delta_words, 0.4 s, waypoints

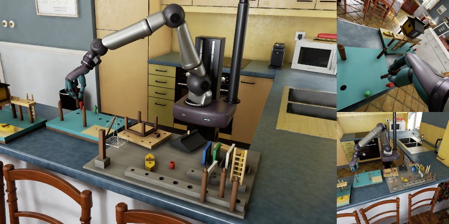R -395 383 1147, 0 100 0, -92 0 -40, 5, tips 15 35 124, 23 53 125, 7 56 125, -10 43 56, -22 42 51. Base. Camera 496, 1 36 93, 100 -3 0

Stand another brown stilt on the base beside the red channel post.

R left 1 down 21 tipaway 1 tipleft 2 close 5t499511497i499498499m500492496r500500500l500500500 B500500500
